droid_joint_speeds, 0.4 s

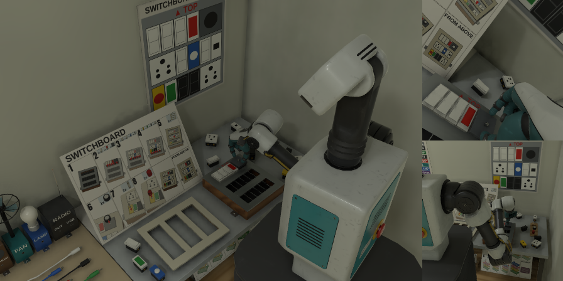R joints 4 19 118 11 -83 15, 449 -315 84, 0 -1 -100, 99 -13 0, 16, tips 15 25 124, 15 69 126, 7 44 74, -10 40 66, -21 39 59. Torso joints 368. Base. Camera -187 604 1051, 50 -60 -63, -77 -64 0

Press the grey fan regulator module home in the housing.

[-0.01, 0.01, -0.01, 0.00, 0.02, 0.00, 1.00, 0.003, 0.050, -0.011, 0.004, -0.047, -0.012, 0.000, -0.001, -0.006, 0.000, 0.002, -0.005, 0.001, 0.001, -0.001, 0.000, 0.000, 0.000, 0.000]
